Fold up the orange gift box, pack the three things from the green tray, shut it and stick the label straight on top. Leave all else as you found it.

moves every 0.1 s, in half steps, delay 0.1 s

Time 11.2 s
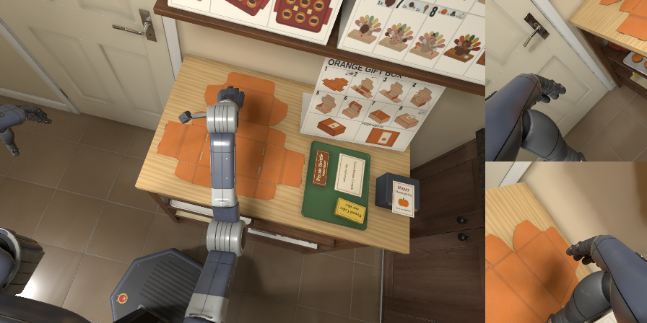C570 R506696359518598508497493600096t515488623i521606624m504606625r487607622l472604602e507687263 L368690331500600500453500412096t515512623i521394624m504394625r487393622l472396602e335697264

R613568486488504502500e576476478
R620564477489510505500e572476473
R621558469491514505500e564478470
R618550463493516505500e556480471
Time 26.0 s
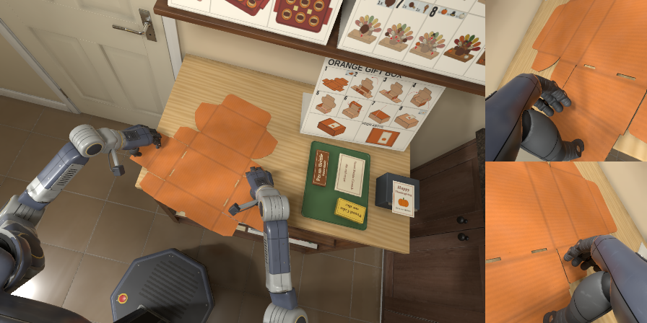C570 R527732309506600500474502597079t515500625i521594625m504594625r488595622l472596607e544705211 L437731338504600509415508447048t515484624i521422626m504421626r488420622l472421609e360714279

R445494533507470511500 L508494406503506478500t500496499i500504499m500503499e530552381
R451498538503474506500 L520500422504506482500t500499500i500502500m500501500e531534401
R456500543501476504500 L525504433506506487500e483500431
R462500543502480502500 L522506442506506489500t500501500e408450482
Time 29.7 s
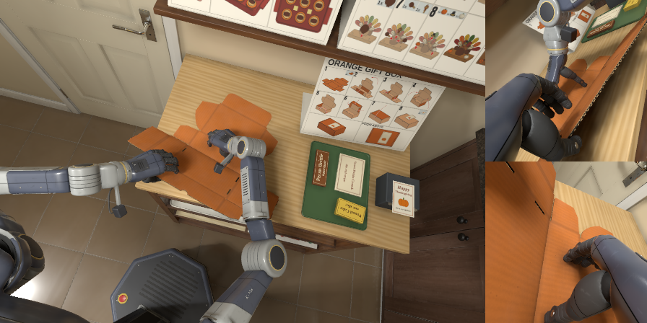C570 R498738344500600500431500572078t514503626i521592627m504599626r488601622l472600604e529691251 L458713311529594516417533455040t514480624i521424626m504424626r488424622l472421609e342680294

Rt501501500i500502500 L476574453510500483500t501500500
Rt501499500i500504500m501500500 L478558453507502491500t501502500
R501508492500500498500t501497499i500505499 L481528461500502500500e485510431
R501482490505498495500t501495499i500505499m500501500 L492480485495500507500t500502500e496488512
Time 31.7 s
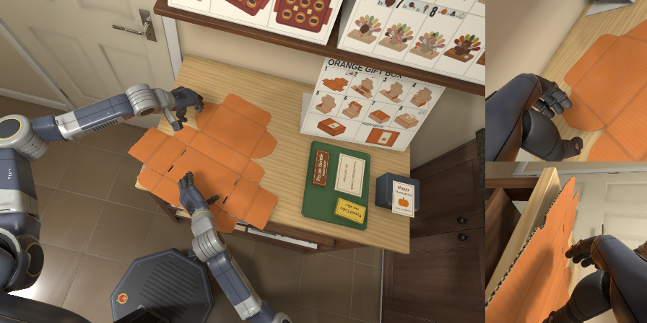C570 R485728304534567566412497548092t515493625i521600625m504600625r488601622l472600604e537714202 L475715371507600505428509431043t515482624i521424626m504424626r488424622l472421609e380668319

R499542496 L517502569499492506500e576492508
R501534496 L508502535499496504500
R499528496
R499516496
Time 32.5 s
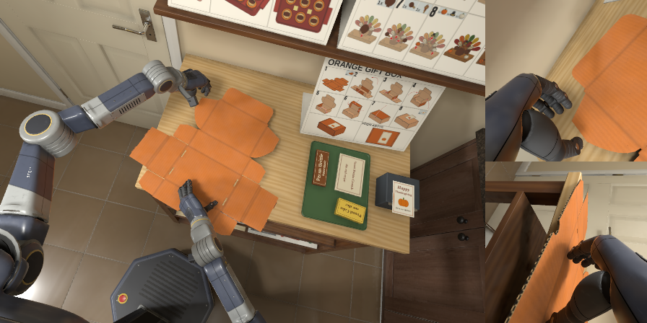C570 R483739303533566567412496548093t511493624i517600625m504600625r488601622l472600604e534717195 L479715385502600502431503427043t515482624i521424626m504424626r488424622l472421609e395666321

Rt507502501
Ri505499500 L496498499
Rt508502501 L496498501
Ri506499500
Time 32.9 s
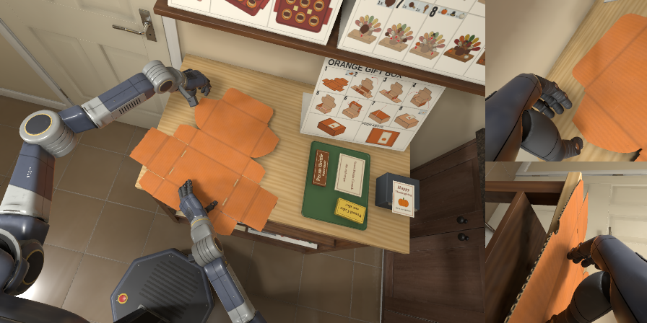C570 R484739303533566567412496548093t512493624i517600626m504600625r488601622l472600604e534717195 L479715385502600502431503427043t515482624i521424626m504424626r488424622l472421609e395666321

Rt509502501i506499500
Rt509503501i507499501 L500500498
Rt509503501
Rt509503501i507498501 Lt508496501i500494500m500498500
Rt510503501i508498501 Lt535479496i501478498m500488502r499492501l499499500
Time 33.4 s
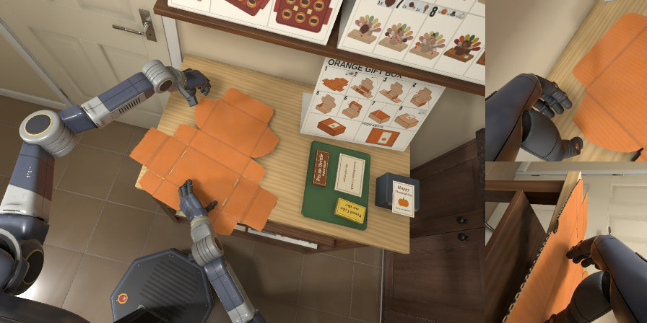C570 R484739303534566567412496548093t513493624i519601625m504600625r488601622l472600604e534717195 L479715386502600502431503427043t515482624i521424626m504424626r488424622l472421609e395666321

Lt550458482i504450485m500454498r498471499l496488498
Rt510504501 Lt542442465i505445475m500436484r497452491l492476492
Ri508498500 Lt509438456i504462477m500443474r496451482l490465482
Lt486454467i501486488r498469483l493471481
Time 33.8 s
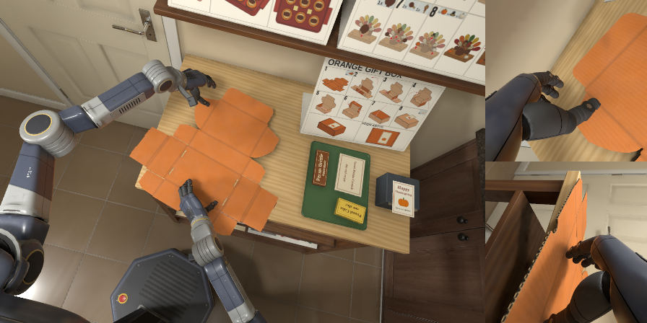C570 R484739303534566567412496548093t514493624i520601625m504600625r488601622l472600604e534717195 L479715386502600502431503427050t568442607i525375613m504377624r485393621l468408607e395666321

Lt494481483i501494493m500490491r499486490l497485488
Rt510504502i508497501 Lt497495496i501499499m500502502l499494494
Lt496504507i501508508m500532520r500515510l499502501
Rt510505501 Lt489512516i502516515m501587514r504566515l503526515
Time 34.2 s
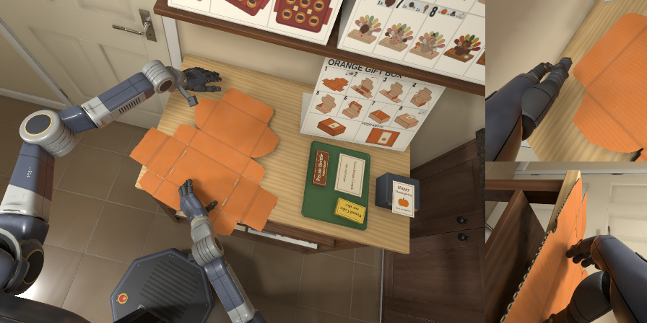C570 R484739303534566567412496548093t514493624i521601625m504600625r488601622l472600604e533717195 L479715386502600502431503427031t563400575i527358599m504349604r483361604l461380588e395666321

Lt480518517i501527519m501603470r506596481l512569507
Lt478517510i501521513m501569440r506576447l516576471
Lt482508503i500513507m501521450r503531448l510548451
Ri507496501 Lt492505501i500505502
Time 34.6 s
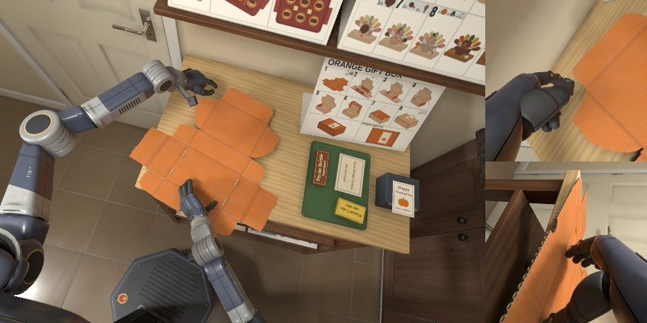C570 R484739303534566567412496548093t515493624i521601625m504600625r488601622l472600604e533717195 L479715386502600502431503427000t541416594i529385619m505459585r489460589l472451592e395666321

Lt498503501r500500493l503500490
Lr500499494l501499496
L503518506
L510542519500502500500t500501500r500500498l500500498
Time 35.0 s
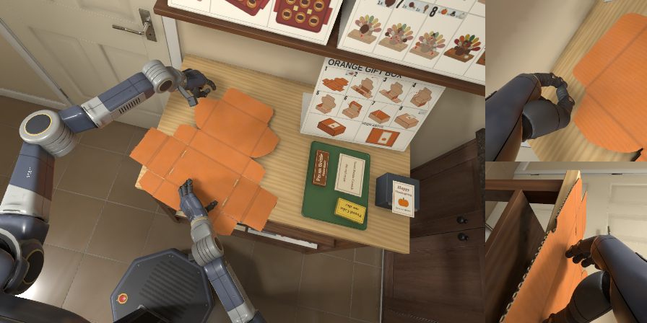C570 R484739303534566567412496548093t515493624i521601625m504600625r488601622l472600604e533717195 L479715386502600502431503427000t533421595i528390621m506460564r490463562l478463557e395666321

Rt510506502 L511562522r500500499
L510570517
L507568509
Ri507496502 L502558502l500499500
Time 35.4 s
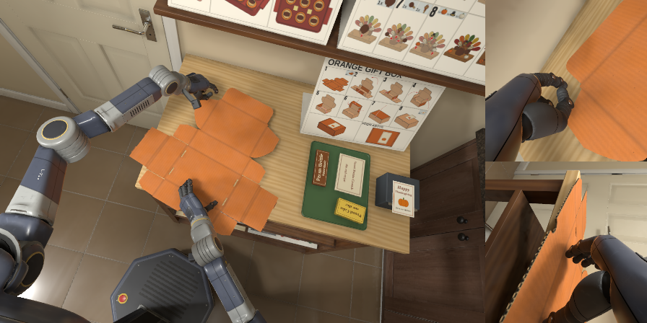C570 R484739303534566567412496548092t515493625i521601625m504600625r488601622l472600604e533717195 L481727390502600502431503428000t533422595i528390621m506460564r490463559l478463555e402672319

Rt510506501 L495534491e496512498
Ri507495501 L486508480
Ri507497501 L485476478500502500500
Ri507496501 L486450480498504502500
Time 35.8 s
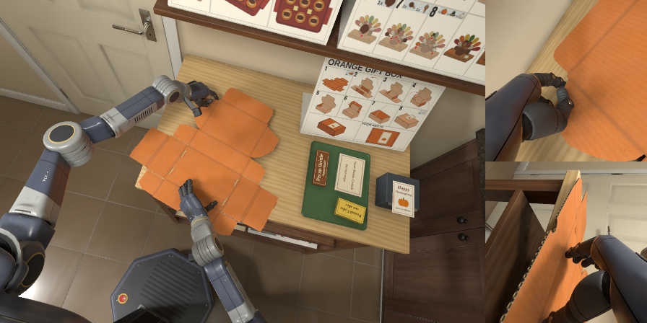C570 R484739303534566567412496548092t515493624i521600626m504600625r488601622l472600604e533718195 L480735389502600502431503428000t533422595i528390621m506460564r490463559l478462554e401676319

Ri507496500 L487436478496504503500i501502501
L487434474495504505500i501504502
L482430467495504505500e475460507
Rt509506501 L475424458493506505500e463456503
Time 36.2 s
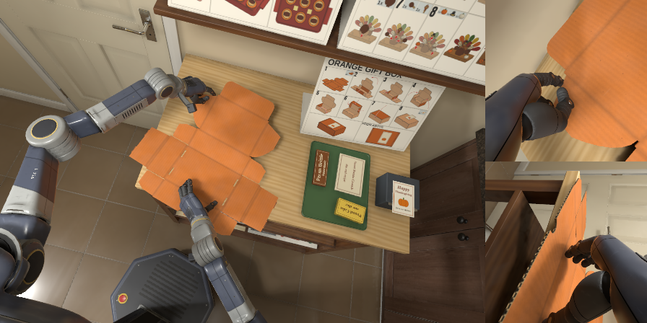C570 R484739303534566568412496548092t515493624i522601625m504600625r488601622l472600604e534717195 L477723385500600500429500429000t533422595i528386620m506460564r490463559l478462554e395670320

Ri506495501 L468424448493508507500i502508503e460458501
L464426437493508507500i502509503e456462498
Rt509507501 L457434428491510507500i503510503e452466496
L452444421493512507500i503510503e445472491
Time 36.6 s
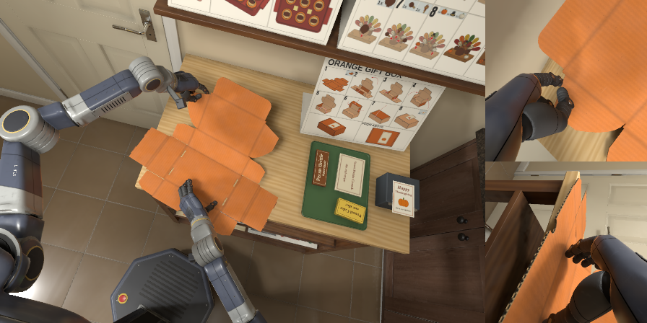C570 R484739303533566568412496548093t515493624i522601625m504600625r488601622l472600604e534717195 L471705374496600497427495432000t533422595i528386620m506460564r490463559l478462554e385660320

L448454417495514505500i502509503e441478486
Rt509507502 L445462414496518503500i502508503e434486479
Ri505495502 L442478416498524502500i501508503e433502475
L443494424500532498500i500505502e429522469
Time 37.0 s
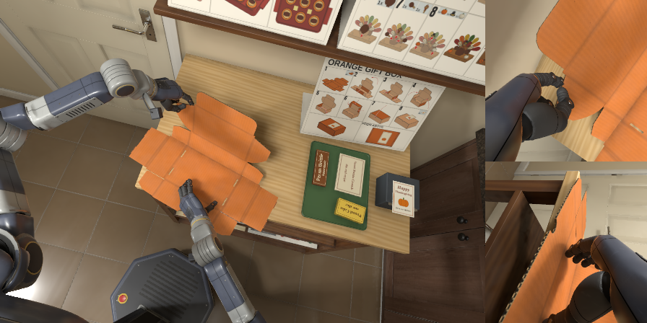C570 R484739303533566568412496548093t515493624i522601625m504600625r488601622l472600604e533717195 L459694356493600495421491440000t533422595i530393622m506460564r490463559l478462554e370655317

Ri505494502 L450506437501536494500i500502501e438534468
L456514450501538492500i499501500e446540467
L463520459501538492500i499501500
L470524464501536492500i499500500
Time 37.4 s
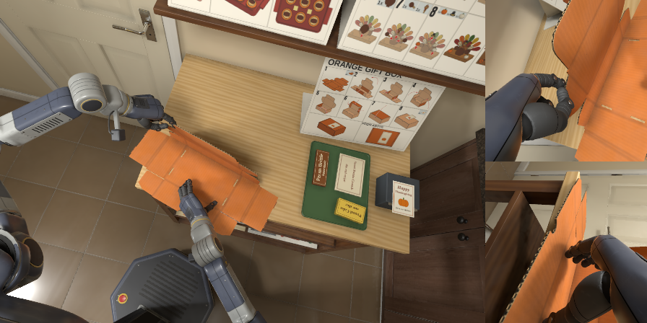C570 R484739303533566568412496548092t515493624i521600626m504600625r488601622l472600604e534717195 L448695342496600498408496462000t533422595i530395623m506460564r490463559l478462554e355662309

L476528467501536492500i500499500
L480530471501536494500i500498500
L489536476501536494500i500498499
L502540486499536494500
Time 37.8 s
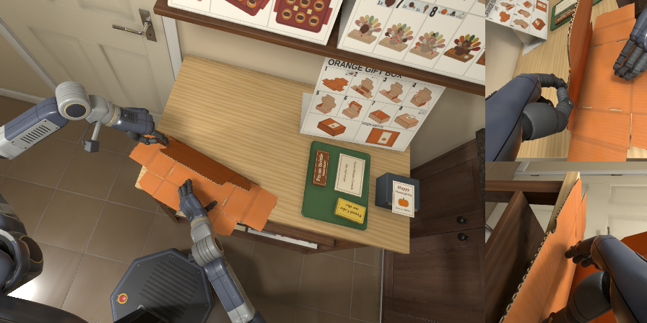C570 R484739303533566568412496548092t515493624i521600626m504600625r488601622l472600604e534717195 L443701335502600500401502489000t533422595i529393623m506460564r490463559l478462554e349672303

L515550496499534496500i501498499e521532507
Ri505495501 L526560505501532496500e530528514
L530564514501526496500e538528517
L532562520500518498500
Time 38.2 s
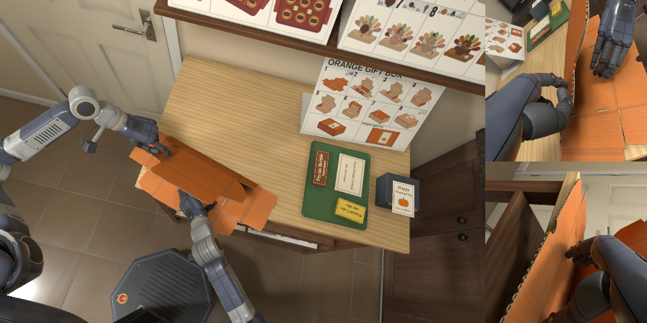C570 R484739303533566568412496548092t515493624i521600626m504600625r488601622l472600604e534717195 L445712334506600499401507515000t533422595i529390621m506460564r490463559l478462554e353680303

L529558522500512500500
L527552524502508502500
L525546523502508502500
Ri505495501 L521544521502508500500
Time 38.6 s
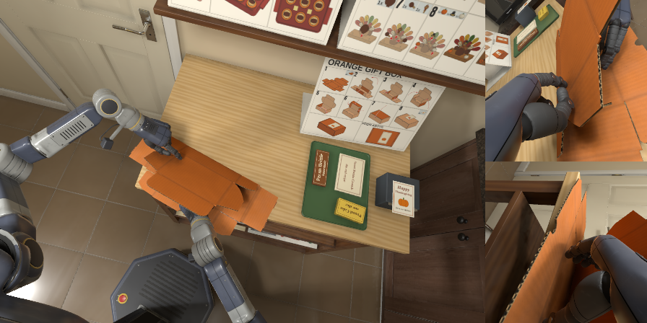C570 R484739303533566568412496548092t515493624i521600625m504600625r488601622l472600604e534717195 L452724339507600498404507526000t533422595i529389621m506460564r490463559l478462554e362686307

L514532514
hold
hold
L498508498i501507503
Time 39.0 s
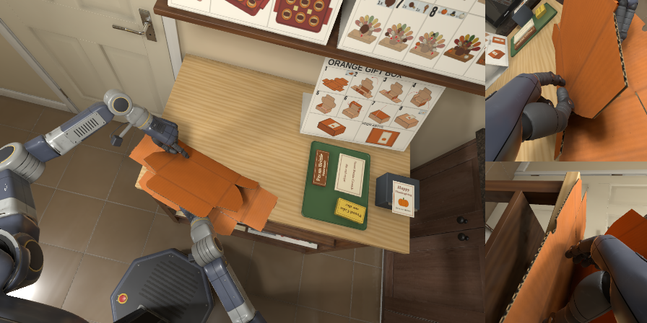C570 R484739303533566568412496548092t515493624i521600625m504600625r488601622l472600604e534717195 L456730342509600497405509529000t533422595i528385619m506460564r490463559l478462554e367688308

hold
Li501509503
Li501509504
Li501510504
Li502511504
Li502512504
Li501513504
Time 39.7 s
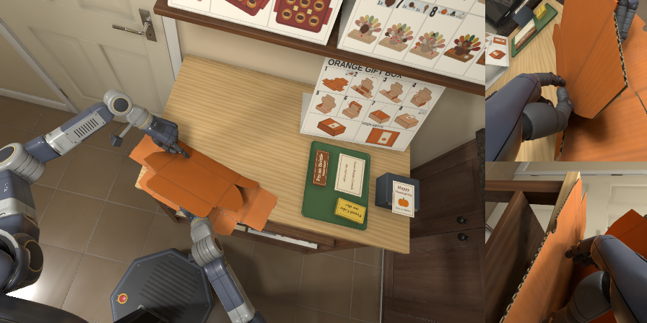C570 R484739303534566568412496548092t515494624i521600625m504600625r488601622l472600604e534717195 L456730342509600497405510529000t533422595i528386620m506460564r490463559l478462554e367688308

Rt510506501 Li501513505
L494508497501502506500i501514505
Li501514505
hold
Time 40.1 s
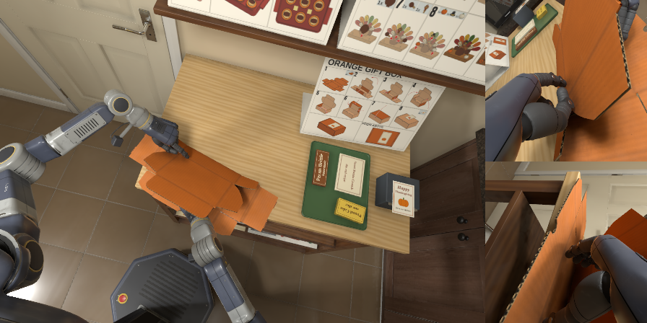C570 R484739303534566567412496548092t515494624i521601625m504600625r488601622l472600604e534717195 L456730342509600497405510529000t533422595i529387620m506460564r490463559l478462554e367688308

hold
Li501514504
Li501515504
hold
Ri505494502 L494508499i501517505
L502502514494504503500
L512496534480506501500i501517505e551478529
L517496543475504491500e561484528
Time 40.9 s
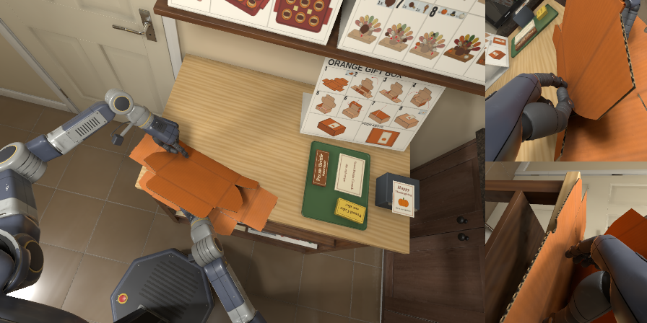C570 R484739303534566568412496548091t515494624i521600626m504600625r488601622l472600604e534717195 L457730343509599494405511529000t533422595i529392622m506460564r490463559l478462554e369688309

L517498543476500481500i499509502
Ri505494501 L507506539481496473500i499505500
L495512542486492468500i499501500
R500496502 L471514551494488471500i500498499
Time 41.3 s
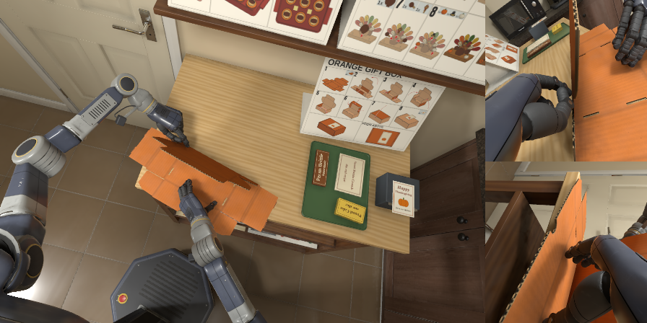C570 R484739303533566568412496548092t515494624i521600626m504600625r488601622l472600604e534717195 L460730352523594476408529526000t533422595i529406625m506460564r490463559l478462554e381687313

R497468506494502499500t510507502 L446514562501484478500i499496499
R502458512487504504500 L425510565506482487500i499496499
R508464515477504509500t496498500i497503499 L416500560511486495500i500489497
R508476513474502511500t492495499i496505499 L421494530511488506500i501490497e456488494
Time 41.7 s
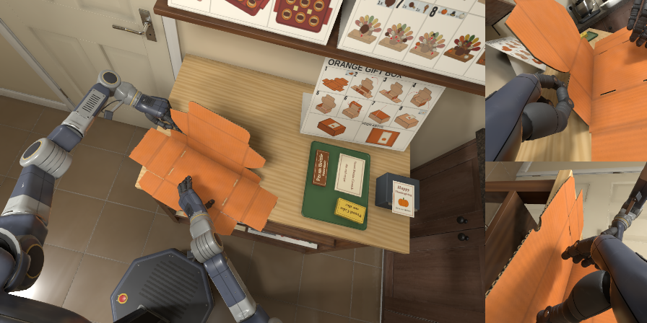C570 R484734305534570563413497549083t525500626i526594627m504600625r488601622l472600604e535716201 L450732366542588479412545516000t533422594i528402624m506460564r490463559l478462554e382689313

R507488511480502512500t492494499i496505499 L438490494511486511500i501492498e415510471
R507494507483502510500 L447488473511486511500i500496499
R509496507483502510500 L450486465509486511500
R513498512478502511500 L451484457508482513500i500499500
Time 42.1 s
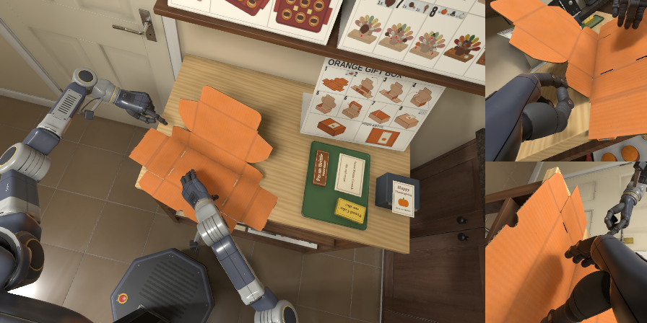C570 R485731307528582549414499551091t516494625i521600626m504600625r488601622l472600604e540710212 L435731368538592490408539510000t533422594i529391621m506460564r490463559l478462554e367690307

R512498514476502513500 L455486456508484513500
R507496507485500508500 L476490471505490507500e460504467
hold
hold
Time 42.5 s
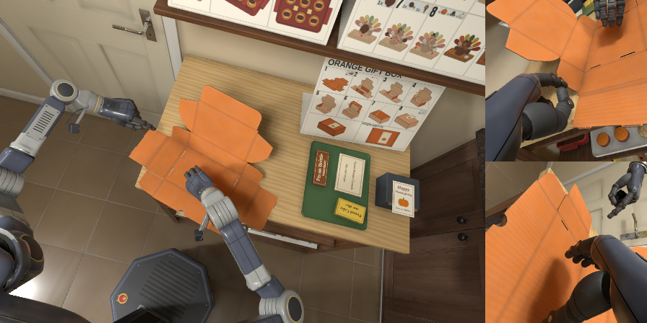C570 R487731309522591536414500552092t516493625i521600626m504600625r488601622l472600604e542705219 L426728361531595500405531502000t533422594i529390621m506460564r490463559l478462554e353694296

R502500498
hold
hold
L501498496
L503498494
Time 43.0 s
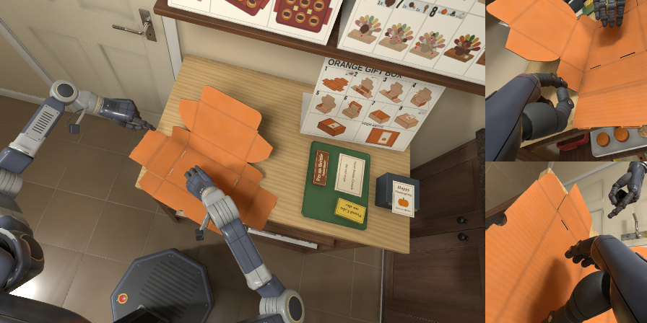C570 R487731309522591536414500552092t516493625i521600626m504600625r488601622l472600604e542705219 L426728361531595499405531502000t533422594i529390621m506460564r490463559l478462554e353693296

R502500498
hold
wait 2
Lt500502503
Lt498517517i497501501m499501514r500500504l500501501
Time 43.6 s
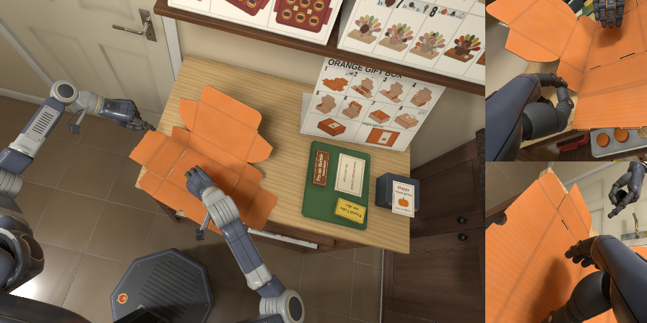C570 R487731309522591536414500552092t516493625i521600626m504600625r488601622l472600604e542705219 L426728360531595499405531502000t533422595i529390621m506460564r490463559l478462554e353694296

Lt493544529i495503502m499487543r499499532l502504517
Lt489568527i494505503m499453557r496470559l499492542
Lt487563513i495503502m499442541r497434553l495456550
Lt488547498m499456515l492435529
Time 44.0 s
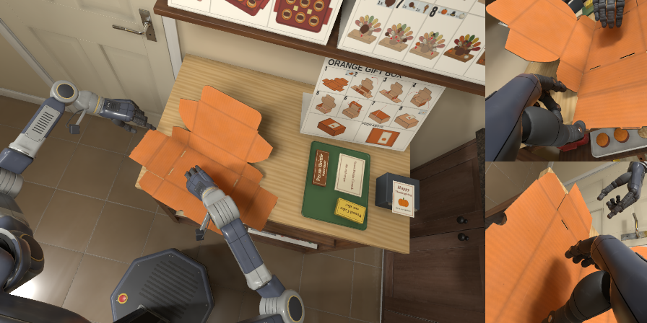C570 R487731309522591536414500552092t516493625i521600626m504600625r488601622l472600604e542705219 L427728360531595499405531502050t525478628i523393624m505432620r488449610l478462589e353694296

Lt493524495m499478501r501466503l496445503
Lm500487500r501486498
Lt499504499r500492499l500491495
hold
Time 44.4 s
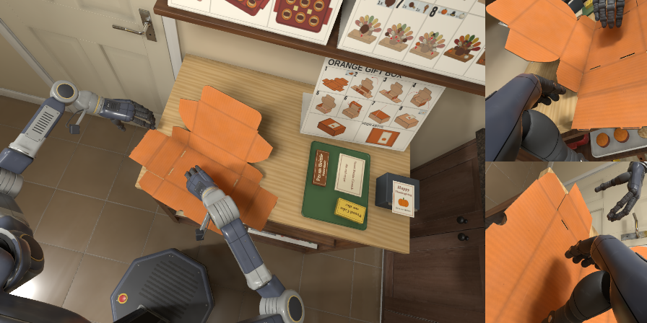C570 R487731309522591536414500552092t516493625i521600626m504600625r488601622l472600604e542705219 L427728360531595499405531502096t515511623i521395624m504396626r488396622l473399604e353694296

hold
R502500498498500502500m500499500 L501498492i500501500m500500499r500501500l499499500
R511502506487500508500t499504500i500495500m500495500r500495500l500496502 L502496466500490502500t500491501i500509501m500509499r500509500l500509504
R520504515476500513500 L506494436499478504500t500489501i500511500m500512499r500512500l500510505
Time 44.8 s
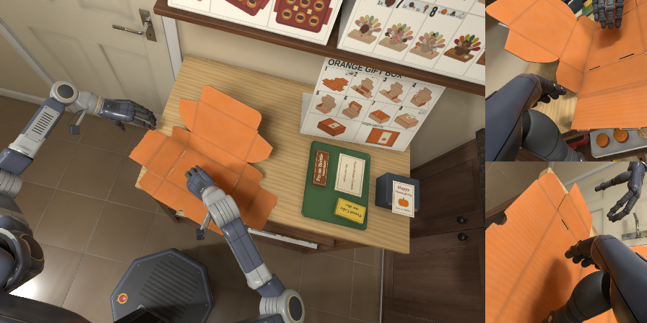C570 R488731310521592534414500551091t516494625i521600626m504600625r488601622l472600605e542704219 L427728359531595500405531500096t515511623i521398625m504395625r488394622l472399604e353694295

R524504517472500516500i500496500m500496500r500495500l500496502 L511492413499468504500t500487500i500510499m500512500r500511500e454530419
R524506519471500518500t500501500i500501500m499500500 L513490399499464504500t500488500i500510499m500513500r500511500l500509502e453526409
R526508519469500520500t500507501i500496500m500498500 L514490393499464504500t500487500i500513500m500513500r500511500l500512501e461522408
R526510519471500518500t500502500i500499500m500499500 L518492393499466504500t500486500i500513500m500512500r500511500l500509500
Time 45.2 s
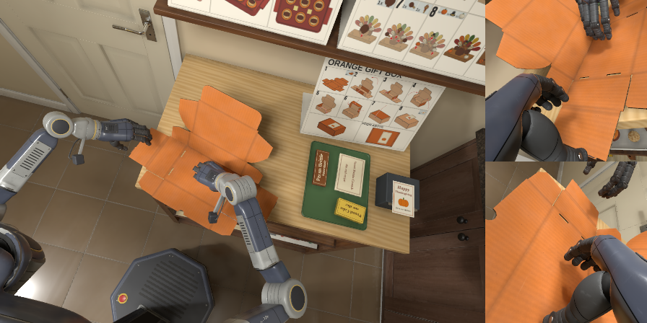C570 R492733314509599513414501551083t515498625i521595626m504595625r488595622l472596607e543700227 L428727340526596506407527477067t515495624i521413625m504412625r488411622l473414610e343700278

R519520512480500512500t500507501i500497501m500497500 L528496393500472500500t500497500i500502500m500500501r500508500l500502498
R509530505491500507500t501517500i500492501m500494500 L536502394501478496500t500487499i500506500m500503500r500508500l500501499
R504532501t500499500i500499500m500499500 L547510401503486492500t500497500i500503500m500505500e503520430
R500528498500500500500t500504500i500497500m500499500 L556516408506496489500t500498500m500505500e478480467
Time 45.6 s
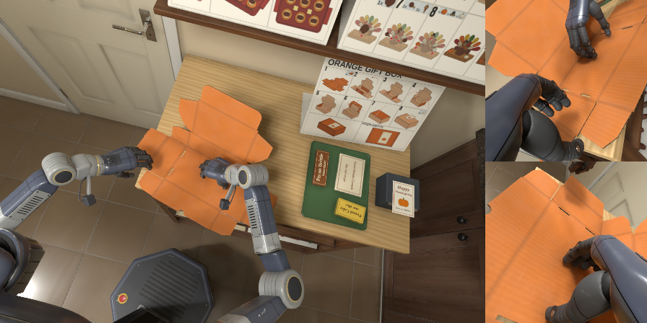C570 R495738316500600500414500551064t515511626i521588627m504590625r488595622l472595607e541698232 L435727317526596512414529458046t515482624i521423625m504419625r488422622l473421609e340706258

R501524496t499488498i500506499m500504500 L558522413506502487500t500498500i500502500m500501500e464458499
Rt500487498 L556530423506502485500t501485497i500508499m500502499e474466511
Rt500486498 L544544453506500485500t500496500i500502500m500502500e486480512
Rt500490498i500506499m500503500 L526552483506496487500t500506501i500497500e493490511
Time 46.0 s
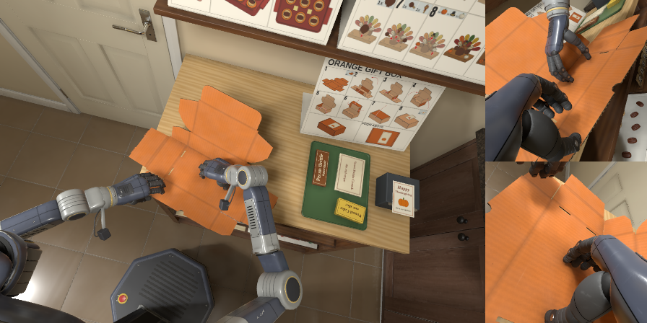C570 R495738316499600501414499551076t515500624i521590626m504592625r488595622l472595607e540698233 L448733300536592518418540460032t516473623i521429625m504423625r488424622l473421609e335701254

L515542512505494491500e502502516
Ri500501500m500504501 L515518526503496494500e509510523
Rt500496500i500499500 L513488524e506500531
Rt500497500m499506502 L510466515499498504500e503488543
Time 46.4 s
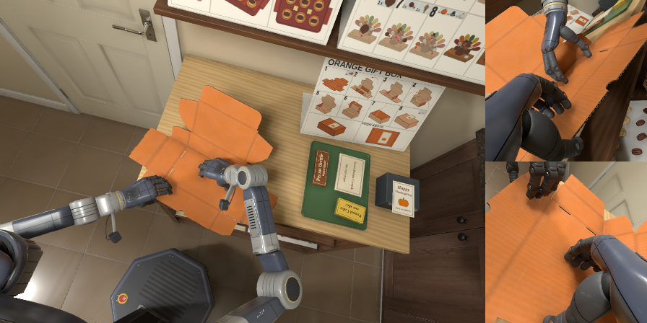C570 R495739316499600501414499551082t515496623i521596625m505591624r488595622l472595607e540699232 L452739303541589521422546458044t516484625i521424625m504424625r488424622l473421609e336701257

Rt500499500i500498500 L513452522494500515500t498497500e511478584
Rm500506502 L520448531487502524500t498494500e530468627
Rt500500501 L528452536484506530500t497492499e548458641
Rt500501500m501505502 L533462541486510532500t497489499
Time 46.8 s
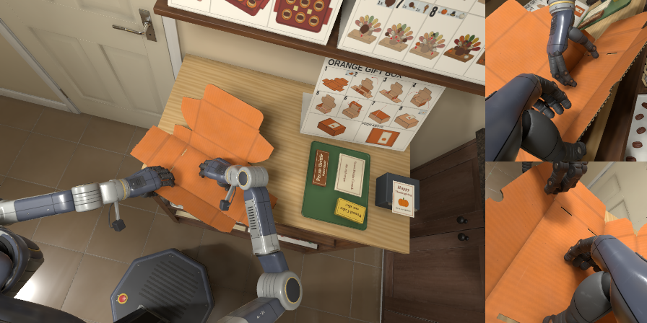C570 R495739316499600501414499552083t515496624i521594625m503594624r488595622l472595607e540699232 L454730308529595514416532456050t516490625i521424625m504424625r488424622l473421609e339696275

Rt500501500 L537474543488512533500t498488499
Rt500502500 L540484548488514533500t498487499
Rm502504502 L541498556488512533500t498488499
Rt499502501 L541510560488510531500t498489498
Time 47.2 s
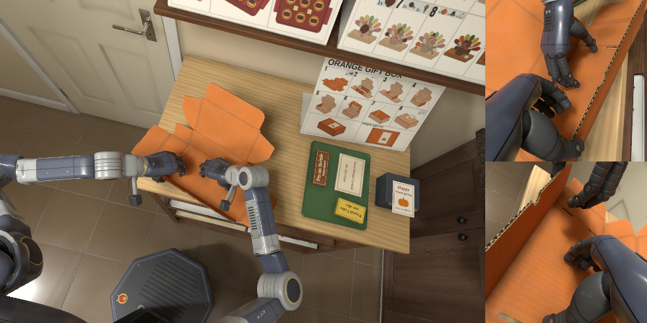C570 R496739316499600502414498552082t515497624i521594625m503595625r488595622l472595607e540699232 L461726317505600502408505462045t515484625i521424625m504424625r488424622l473421609e354681303

Rt499503501 L535520553491506525500
L529524542493502519500
Rm502503501 L515516524
Rt499503500 L505504509500502502500
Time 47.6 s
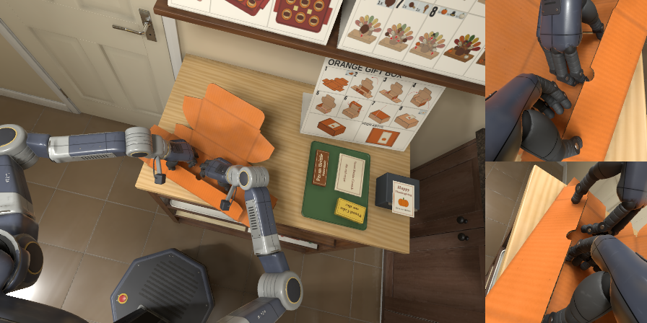C570 R496738316499600502415498552082t516498624i521594625m503595626r488595622l472595607e541699232 L467730327487599495407486465041t515481624i521424625m504424625r488424622l473421609e370674315

Rt499504500m502502501 Lt498494499
Ri500499500m501500500 L500500502t498495500
Rt499509501i500496501m501497500
hold
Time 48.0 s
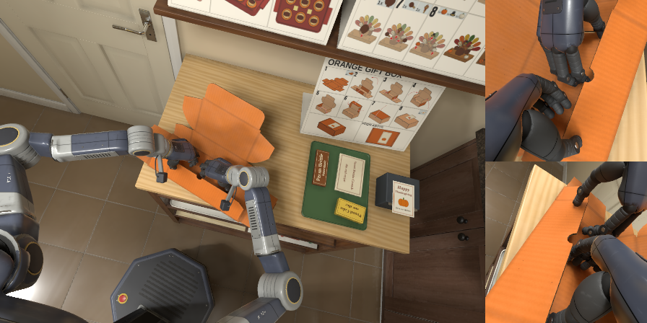C570 R496739316499600502415499552082t515498624i521593625m503596625r488595622l472595607e541699232 L468730327487599495407486466040t515480624i521424625m504424625r488424622l473421609e372674315

Rt500508501i500499500 Lt499496500
Rt500506501 Lt499497500
Rt500505501m501498501
Rt500504501i500500501 Lt499498499
Ri500501500
Lt498499499
Rt500508501i500499500
Rt500513501i500496501m501496501 Lt498499500
Rt500512501
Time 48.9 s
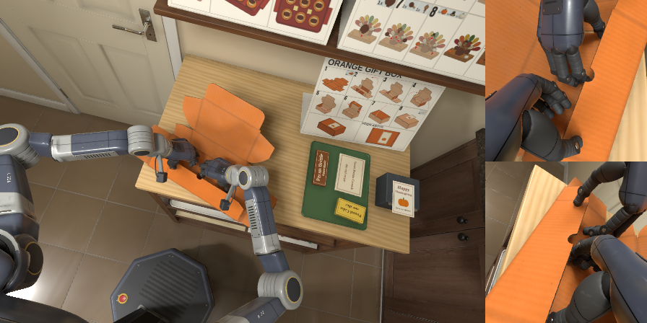C570 R496739316500600501414499552081t515498625i521592626m503595625r488595622l472595607e540698232 L467730327487599495407486466041t515480624i521424625m504424625r488424622l473421609e372674315

Rt500512501 Lt498500500
Rt500514501i500495500
Rt500515501 Lt498500500
Rt500514501
Rt500512500i500497500m501496500 L498498498t498500500
Rt500509500i500499500 L486486482503500492500e473496490
Rt500506500m501497500 L474476464506498483500t498500500e445502477
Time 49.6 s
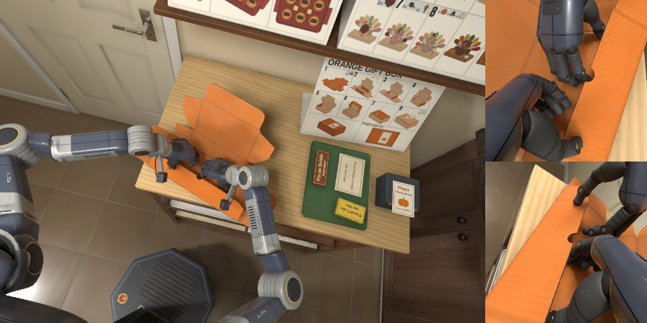C570 R496738316500600501414499552077t515501625i521590626m503595625r488595622l472595607e541698232 L467730327487599495407486466042t515481624i521424625m504424625r488424622l473421609e371674315

Rt500505500i500501500 L466478451509496475500t498501500
Rt500503501m500498501 L463486445512492471500
Ri501502500m500499501 L465494447512490469500
Rt500502501 L468496449512492471500t501500500
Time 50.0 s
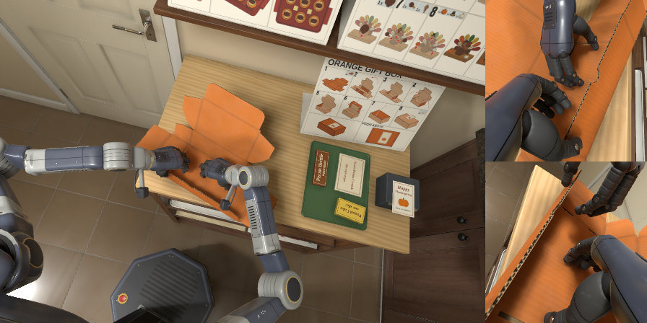C570 R496739316499600501414499551077t515500624i520590626m504594625r488595622l472595607e540698232 L461726318504600502408505462043t514482624i521424625m504424625r488424622l473421609e356679306

Rt500502500 L472476450507506481500e443510442
Rt500501500i500503500 L470456454503520492500e451452473
L459466476506528501500e450416481
L449484503508532503500e451404475
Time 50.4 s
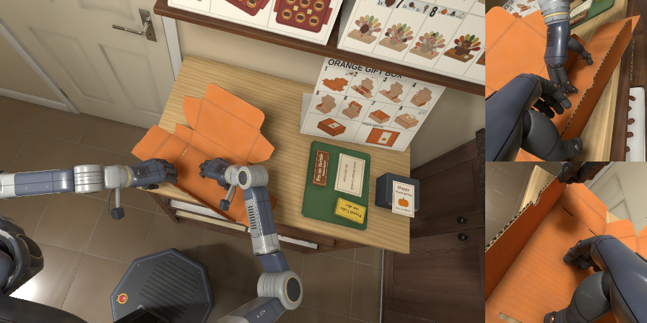C570 R495738316500600501414499551078t515500624i521592626m503593625r488595622l472595607e540698232 L455720307520598508408521466043t514482624i521424625m504424625r488424622l473421609e342681293

L441498523508532503500e456414466
L437504532510530503500e461452457
L435508536512530504500
Rm501501501 L435508534514532504500
